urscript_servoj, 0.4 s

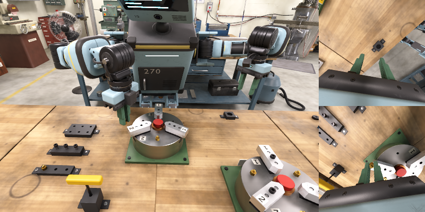R joints 128 27 -86 82 96 -99 -1, 575 -149 143, 0 -1 -100, -83 56 -1, 12. L joints 134 71 -84 120 -76 105 -13, 410 345 169, 0 0 -100, -90 -44 0, 44. Torso joints 374. Base. Camera 1016 -58 480, -84 5 -54, 5 100 2
servoj([2.2313, 0.4782, -1.5030, 1.4249, 1.6741, -1.7269, -0.0238]) # right
rq_move(228) # right
servoj([2.3391, 1.2369, -1.4629, 2.0924, -1.3202, 1.8292, -0.2201]) # left
rq_move(154) # left
set_torso([0.374])
set_base([0.000, 0.000, 0.0000])

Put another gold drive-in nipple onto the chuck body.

servoj([2.2587, 0.2679, -1.4707, 1.4398, 1.7199, -1.7360, 0.2101]) # right
rq_move(255) # right
servoj([2.3412, 1.2371, -1.4609, 2.0927, -1.3189, 1.8298, -0.2198]) # left
